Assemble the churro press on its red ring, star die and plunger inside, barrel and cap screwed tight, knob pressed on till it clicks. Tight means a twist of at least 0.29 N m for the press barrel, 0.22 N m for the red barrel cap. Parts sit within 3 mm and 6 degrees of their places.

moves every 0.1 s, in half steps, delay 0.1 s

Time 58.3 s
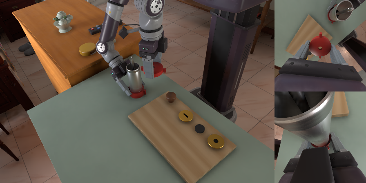C545 R481662414552564443426500432067e483571476 L499616395500600499535501593066e534501414

L468484591503456500500
L476492568500466500500
L484496546500478500500
L492502526501488501500
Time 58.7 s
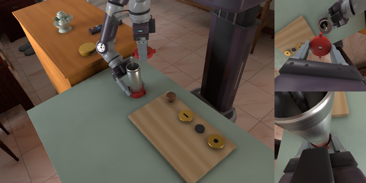C545 R481662414552564443426500432067e483571476 L492612413500600499504501600066e532498426

L499506510
L503508503
L501506501
L501502501
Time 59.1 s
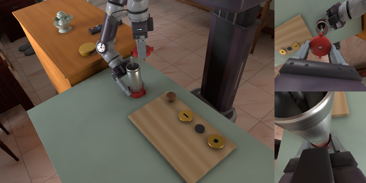C545 R480662414552564443426500432067e483571476 L491613416500600500499500600066e530499427

hold
hold
L487500502
L472502500
